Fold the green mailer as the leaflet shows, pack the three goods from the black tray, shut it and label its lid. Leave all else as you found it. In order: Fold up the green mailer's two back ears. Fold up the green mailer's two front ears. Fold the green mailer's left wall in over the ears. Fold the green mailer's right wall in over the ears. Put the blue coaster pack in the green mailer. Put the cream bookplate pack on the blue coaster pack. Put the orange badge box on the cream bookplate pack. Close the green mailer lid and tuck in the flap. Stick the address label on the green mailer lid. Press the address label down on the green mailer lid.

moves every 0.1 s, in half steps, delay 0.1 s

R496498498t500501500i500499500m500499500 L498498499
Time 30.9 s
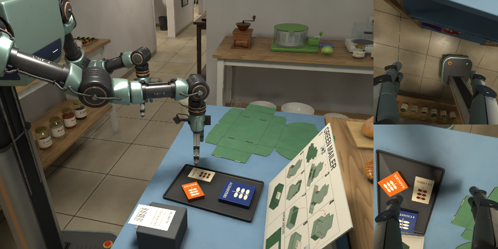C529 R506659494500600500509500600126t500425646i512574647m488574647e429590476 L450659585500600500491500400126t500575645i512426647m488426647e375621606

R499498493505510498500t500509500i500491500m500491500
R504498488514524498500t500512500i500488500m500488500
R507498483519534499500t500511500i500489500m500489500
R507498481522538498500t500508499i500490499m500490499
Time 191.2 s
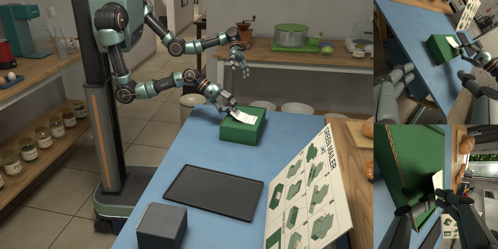C529 R547657567574553459549415480000t500492645i512506646m488506646e426646600 L565641640506559419429446455086t500552645i512450647m488448647e484623700

R497498501t500497500i500504500m500504500
Rt500495500i500505500m500505500
Rt500492500i500507500m500507500
Rt500492500
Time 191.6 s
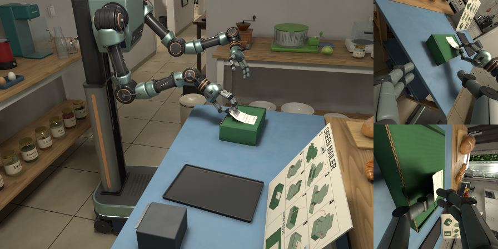C529 R547657567574553459549415480005t500488645i512510646m488510646e427646600 L565641640506559419429446455086t500552645i512450647m488448647e484623700

Rt500493501
Rt500495501
R500496500501500503500t500494501i500503500m500504500
R504496497507500517500
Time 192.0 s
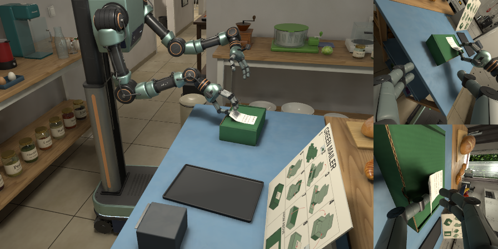C529 R547657567574553459549415480017t500480645i512515646m488514646e427646600 L565641640506559419429446455086t500552645i512450647m488448647e484623700

R509496496514500534500t500494500i500505500m500505500
R513498496518500543500t500495500
R514500494520500549500t500494499i500506500m500505500
R513502496522500552500i500504500
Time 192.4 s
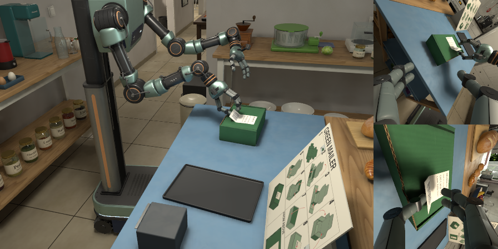C529 R549657566559573465568432472028t500474646i512519646m488519646e438644596 L565641640506559419429446455086t500552645i512450647m488448647e484623700

R512504495521500554500t500495500i500505500m500506500
R512506495523500555500
R512508495523500555500t500496500i500505500m500505500
R510510494522500552500
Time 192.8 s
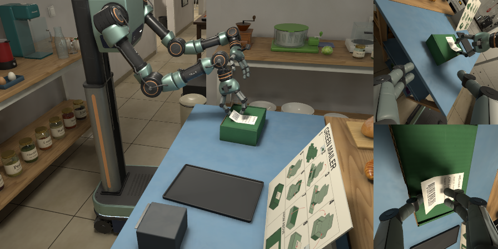C529 R551659565525594479588469464039t500469645i512524646m488524646e459634588 L565641640506559419429446455086t500552645i512450647m488448647e484623700

R507512495519500546500t500499500
R504510497515500537500t500501500
R500510500510500523500t500499500i500503500m500503500
R496508503505500512500t500500501
